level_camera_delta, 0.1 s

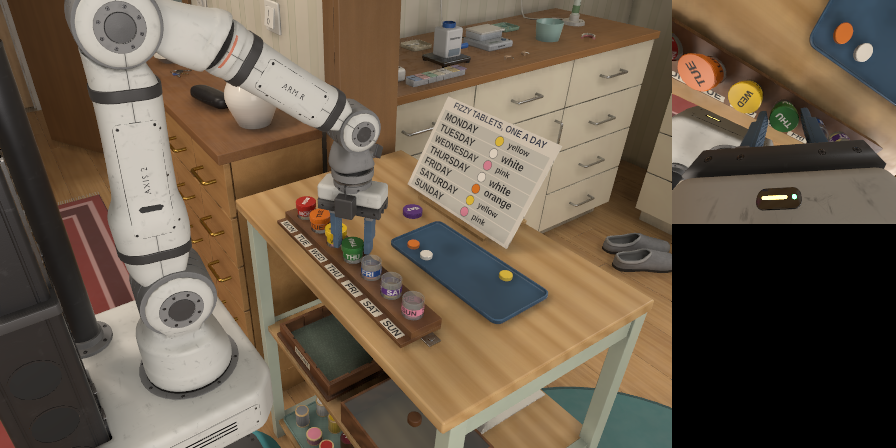R 18 573 821, 0 100 0, 93 0 -37, 47. Base. Camera 627, -1 54 84, 100 2 0

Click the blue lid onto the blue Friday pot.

R500489501 B500500500
